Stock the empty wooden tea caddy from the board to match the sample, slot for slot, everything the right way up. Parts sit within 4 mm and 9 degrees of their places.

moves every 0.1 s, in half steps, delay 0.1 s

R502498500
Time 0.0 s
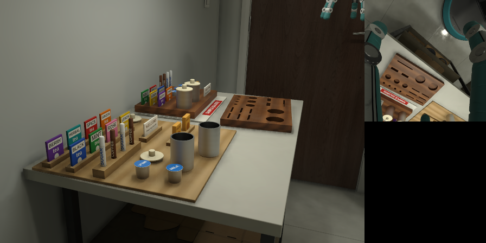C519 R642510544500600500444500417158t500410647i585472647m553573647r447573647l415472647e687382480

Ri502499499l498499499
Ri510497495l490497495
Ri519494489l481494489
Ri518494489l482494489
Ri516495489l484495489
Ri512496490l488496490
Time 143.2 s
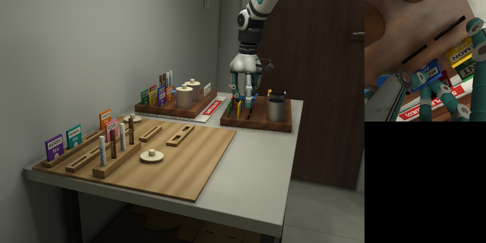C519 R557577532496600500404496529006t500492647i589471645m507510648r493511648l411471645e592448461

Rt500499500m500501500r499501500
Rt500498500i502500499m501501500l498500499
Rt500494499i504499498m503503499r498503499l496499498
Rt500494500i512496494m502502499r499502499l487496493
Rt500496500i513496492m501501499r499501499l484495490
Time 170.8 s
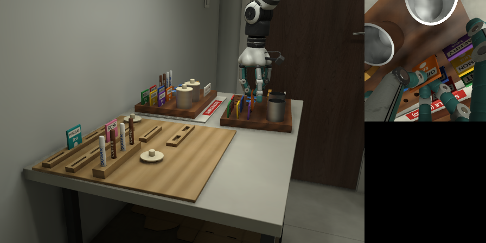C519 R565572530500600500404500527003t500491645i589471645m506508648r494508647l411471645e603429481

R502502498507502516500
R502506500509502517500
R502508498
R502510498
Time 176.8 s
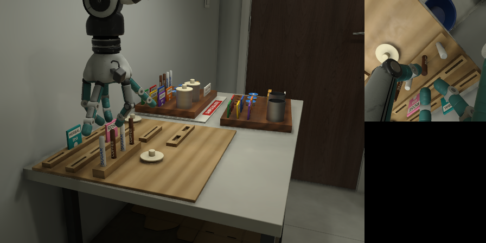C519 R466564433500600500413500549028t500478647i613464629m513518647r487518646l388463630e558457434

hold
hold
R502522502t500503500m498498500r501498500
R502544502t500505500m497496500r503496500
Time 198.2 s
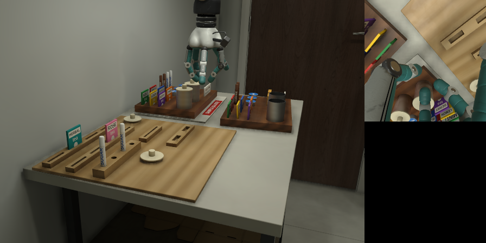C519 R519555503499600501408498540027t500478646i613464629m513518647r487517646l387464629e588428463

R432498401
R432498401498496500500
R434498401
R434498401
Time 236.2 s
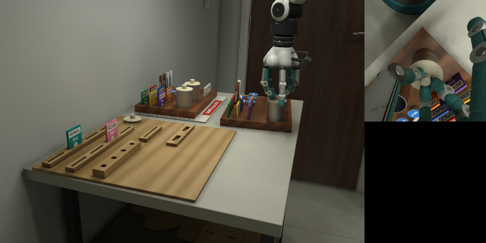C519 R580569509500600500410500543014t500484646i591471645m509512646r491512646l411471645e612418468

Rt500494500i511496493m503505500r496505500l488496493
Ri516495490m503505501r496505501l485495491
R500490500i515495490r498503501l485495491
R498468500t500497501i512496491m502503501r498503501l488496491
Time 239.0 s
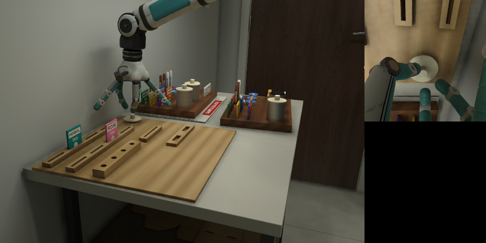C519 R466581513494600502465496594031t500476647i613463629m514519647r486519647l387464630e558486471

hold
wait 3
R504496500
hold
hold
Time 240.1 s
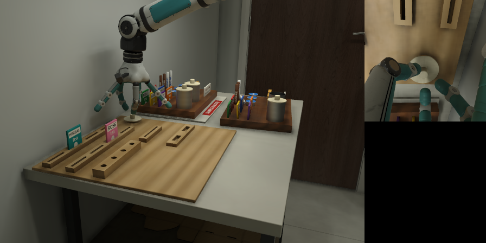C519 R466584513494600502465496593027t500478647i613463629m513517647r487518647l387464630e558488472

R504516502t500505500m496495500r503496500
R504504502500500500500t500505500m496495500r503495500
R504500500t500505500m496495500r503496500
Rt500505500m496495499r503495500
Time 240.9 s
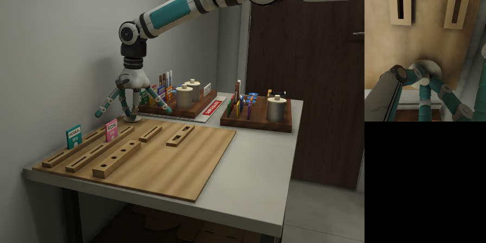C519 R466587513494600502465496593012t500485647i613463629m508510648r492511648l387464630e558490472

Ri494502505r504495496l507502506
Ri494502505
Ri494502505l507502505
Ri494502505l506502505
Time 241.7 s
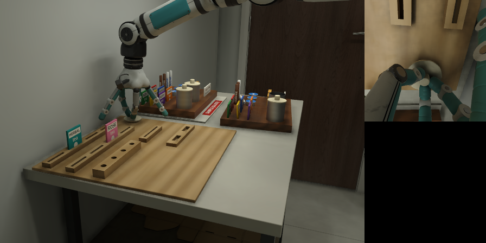C519 R466585513494600502465496593011t500486647i599468640m508510647r492511647l401468641e558489472

R530434504i495502503l503501501
R551424506i495502503l501500500
R571430511
R587446514498500498500t500508496i497501502r504494496l503501502
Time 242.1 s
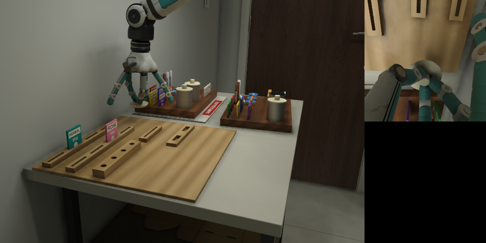C519 R476571515494600502465495593011t500486647i594470643m508510647r492511647l402468641e563466472

R599458515l505502503
R609466516500498496500t500509495m495493495r505494495
R617474515t500510494m494492495r505493495
R619482515498498496500i501500499l502500501
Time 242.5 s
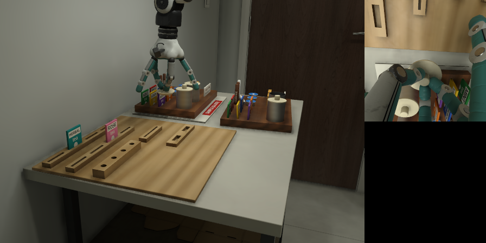C519 R499563518495600502464496593010t500486646i592470644m507510647r492511646l407470644e576445472

R620488517498498496500m495492495
R618492517t500510495i500500499
R618496517500498498500i498500501
R619498515500496496500
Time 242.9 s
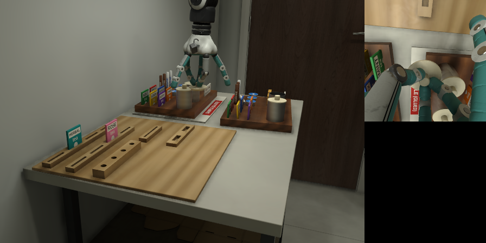C519 R525562522496600501462498593010t500486646i592470644m507510647r492511646l408470644e589433473

R619498515i497501501
R620498517500498496500
R620500517
R617500515498498496500
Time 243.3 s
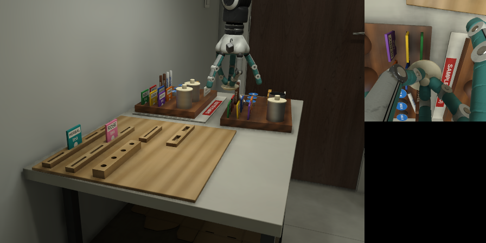C519 R551562525498600501461498592010t500486647i589471645m507510647r492511646l408470644e601425474

R617502515
R615504515500498498500
R605504514
R589504511
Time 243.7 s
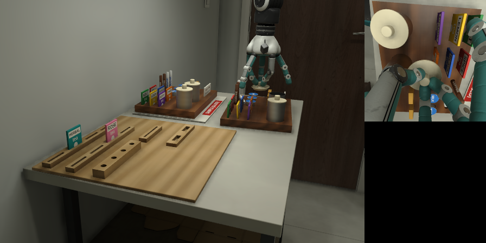C519 R576563529499600500459500591010t500486647i589471645m507510647r492511646l408470644e612421475

R565508509
R540514505
R520512503500500498500
R508504499
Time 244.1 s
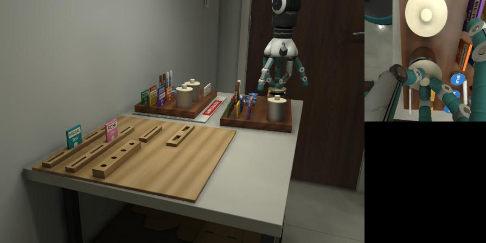C519 R586565530499600500459500591010t500486647i589471645m507510647r492511646l408470644e615421477

hold
hold
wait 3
R500500498
hold
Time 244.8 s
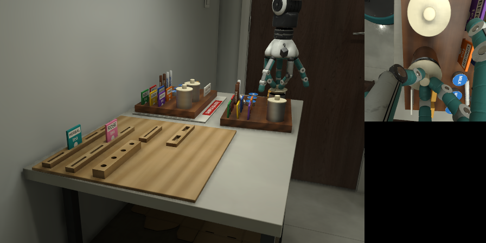C519 R586565530500600500459500591010t500486647i589471645m507510647r492511646l408470644e615421477

hold
hold
R502500498500500504500
R504502500499498512500
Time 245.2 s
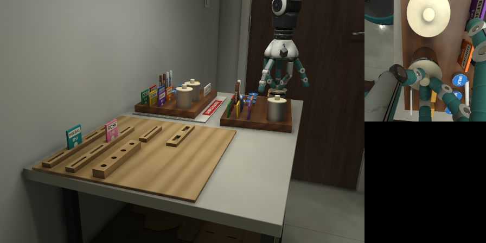C519 R586566530499600500459500591010t500486647i589471645m507510647r492511646l408470644e615421477

R504504500499498512500
R502506500
R502510500
R502510500
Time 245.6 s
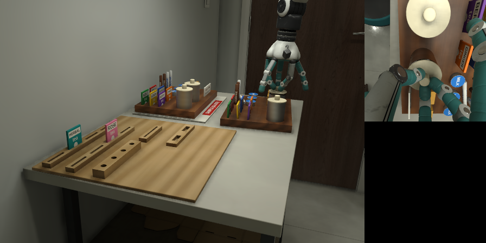C519 R586568530493600499458498591010t500486647i589471645m507510647r492511646l408470644e616422478

R502506500
hold
hold
Rr505494496
R500500498t500505497m498496498r502497498
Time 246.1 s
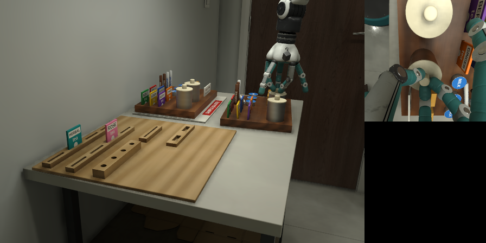C519 R586569530493600499458498591010t500486647i589471645m507510647r492511646l408470644e616422479

Rt500499500m500501500r499500500
hold
R502498500t500499500m501501500r500501500
Rr500501500
R502496500t500499500i502499499m501501500r499502500l499500499
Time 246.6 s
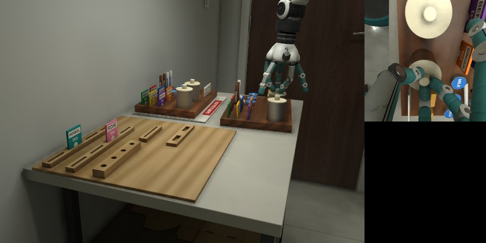C519 R586569530493600499458498591014t500484647i589471645m508511647r491512647l408470644e616422479

R502482498t500495500i504499498m503505500r497504500l496499498
R502468498t500493500i512496493m505506500r496506500l488496492
R502476498t500495500i513496492r497504500l487496492
Ri517495489m503504500r498503500l488496491
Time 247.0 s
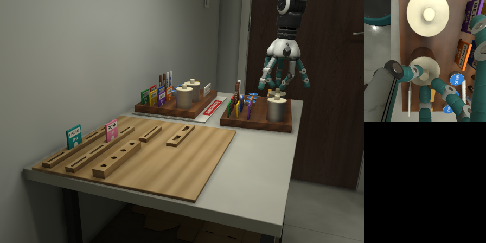C519 R586564530493600499458498591025t500478647i598468640m512516647r488517647l399467639e618420476

R500498500i512496491l489497491
Ri510497493l492498493
R502496500t500499500l494498495
R502480498t500496500i503499497m502503500r498504500
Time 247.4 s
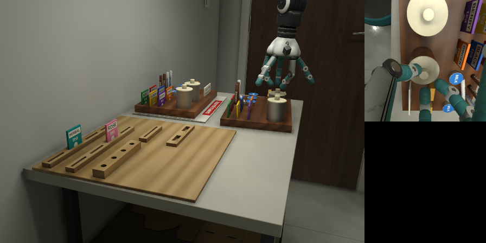C519 R586564530493600499458498591028t500478647i612464630m513518647r487518647l388464630e618420476

R502460498t500492500m504506500r496506500
R504440494t500490500m506508500r494509500
R505426490t500489500m507510500r493510500
R509420483t500489500m507510500r493510500
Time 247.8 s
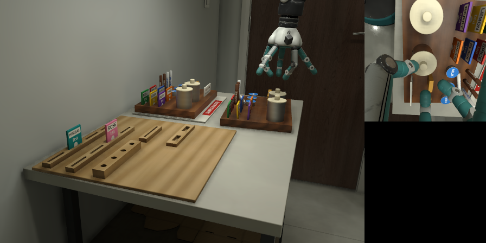C519 R586552529493600500458498591047t500468647i612464629m518525647r482525647l387463629e622415467

R514422477t500488500m507510500r493510500
R520432468t500488500m507510500r493510500
R521444462t500488500m507510500r492510500
R523460460t500489500m507510500r492510500
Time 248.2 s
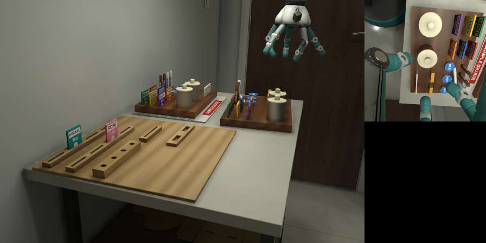C519 R590537523493600500458497591075t500453647i612464629m527537647r474537647l387463629e629409453

R523474458t500489500m507510500r493510500
R521486462t500489500m507510500r493510500
R520492468t500488500m507510500r493510500
R513496481t500488500m507510500r493510500
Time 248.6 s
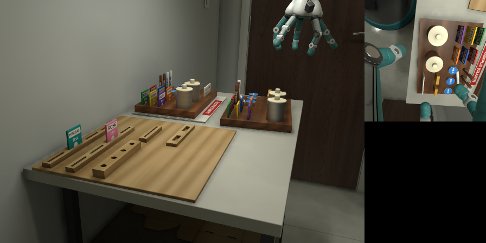C519 R595533514493600500458498591103t500440647i612464629m535548647r465548647l387463629e634408443

Rt500488500m507510500r493510500
Rt500489499m508510499r493510499
Rt500488499m507510499r493510499
Rt500490500m507510500r493510500
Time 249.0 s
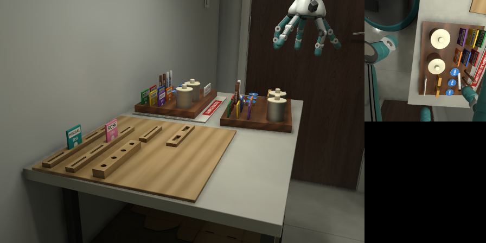C519 R595533514493600499458498591132t500426647i612464629m543560647r457560646l387463629e634408442

Rt500489500m507510500r493510500
Rt500490500m507509500r493509500
Rt500492500m505507500r495507500
Rt500494500
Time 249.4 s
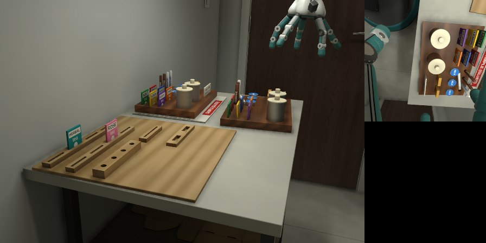C519 R595533514493600499458498591158t500412647i612464629m552572647r448572646l387463629e634408442

Rt500498500m501501500r499501500
R500500502t500503500m499499500r501498500
R493504515500498500500t500510500m497496500r503495500
R482508531500492500500t500512500m496494500r505493500
R470514554500484498500t500511500m494492500r506492500
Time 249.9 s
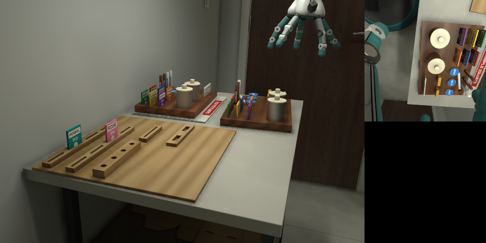C519 R594534516493600499457498590155t500416647i612464629m551570647r449570647l387463629e632408446

R461520573500476498500t500508500m494492500r506492500
R454526586500466498500t500506500m494492500r506491500
R451528592502460498500t500504500m494492500r506491500
R449530594502456498500t500504500m494492500r507491500
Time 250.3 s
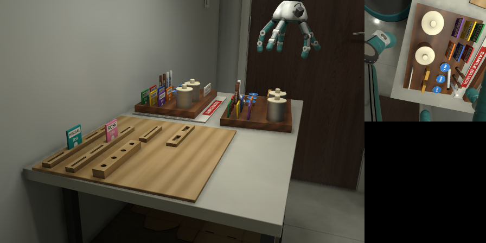C519 R585539532496600497439499579131t500427647i612464629m544561647r457559647l387463629e622414465

R449532594502454500500t500505500m494492500r507491500
R449534594502454500500t500506500m494492500r507491500
R449536592502456498500t500507500m494491500r507490500
R452542588504462498500t500508500m494491500r507490500
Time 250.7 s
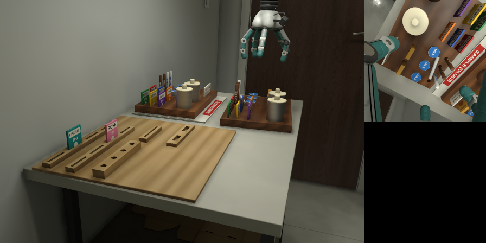C519 R573546553498600496415501553111t500433647i612464629m537551647r465549647l387463629e612427484

R454546582504468500500t500508500m494491500r507490500
R463548567502476500500t500508500m493491500r507490500
R474548552502484500500t500508500m493491500r507490500
R486540531502492502500t500508500m493490500r507490500
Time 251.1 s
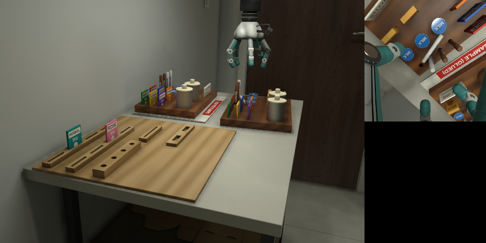C519 R564557570501600497406502533087t500443647i612464629m530541647r473538647l387463629e604442497

R495530512t500509500m493490500r507490500
R500516502t500510500m493490500r507490500
R500504498502500500500t500511500m493490500r507490500
Rt500512500m493490500r507490500
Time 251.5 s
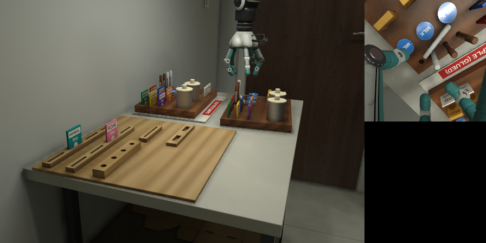C519 R562563574500600497405501531061t500454647i612464629m522530647r481526647l387463629e603446499

Rt500512499m492490499r507490499
Rt500512499m492490499r504495499
Rt500511500m496495500r504495500
Rt500511500m497495500
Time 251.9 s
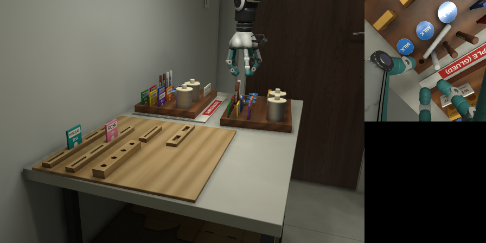C519 R562563573500600498405501531034t500468646i612464629m513519647r487517646l387463629e603446499

Rt500511500
Rt500502499m497496499r502497499
Rt500501500m499499500r500500499
Rt500502500
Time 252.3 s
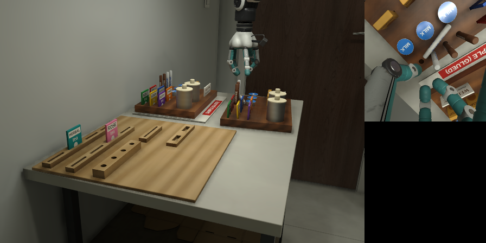C519 R562563573500600498405501531023t500478646i612464629m511515647r490514647l387463629e603446499

Rt500502499m499499499r501499499
R502504498t500505497i499500501m497496497r503496498l502501501
R504520498t500501501i501500500m500501500r500500501l500500499
R504538498t500500501m500499500r500501500l499500499
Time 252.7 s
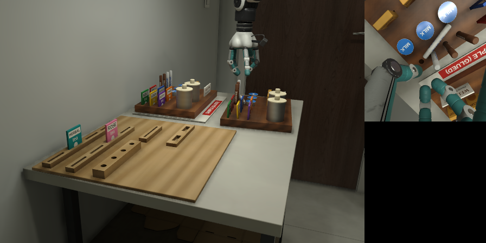C519 R562564573500600498405501531017t500481645i612464629m509513645r491513645l389464631e603447500

R502554500t500502499i497501503m499498499r501499499l501500501
R500558500t500501501i499500501m501501501r499502501l499500499
R502550498t500501501
R502538496
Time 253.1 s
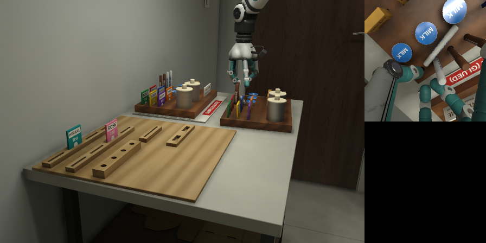C519 R563576574500600498405501531018t500482646i612464630m509513646r490513646l389464630e601453503

R502526498
R502514498
R502504498
hold
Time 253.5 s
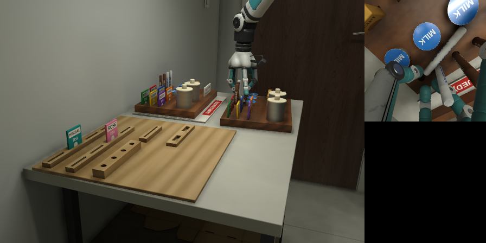C519 R563582574500600498405501531020t500482647i613463629m510514647r489515647l388464629e601456504

hold
R500502496
R498508494
R498512496
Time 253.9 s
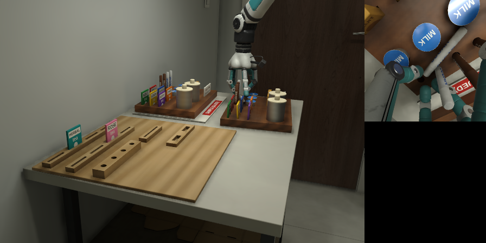C519 R562583573500600498405501531020t500482647i613463629m510514647r489515647l388464629e600456505

R500512498
R502508498
R502502498
R502500498
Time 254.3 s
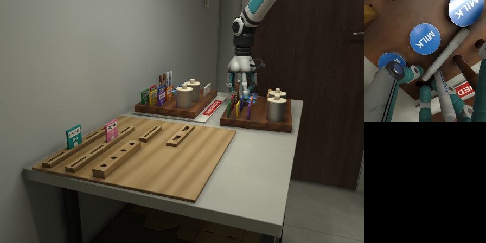C519 R562585573500600498405501531020t500482647i613463629m510514647r490515647l388464629e600457505

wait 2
Rt500503500m499498500
hold
Rt500503500
Rt500503500m498498500
Rt500503500
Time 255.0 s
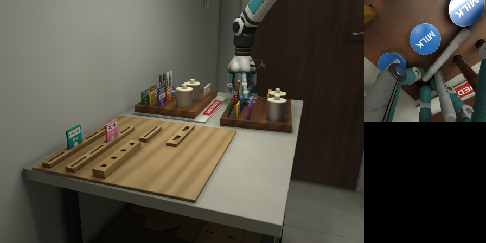C519 R562585573500600498405501531016t500485647i613463629m509512647r490515647l388464629e600457505

Rt500503500
Rt500504500m499498500
Rt500504499m499498500
Rt500504499
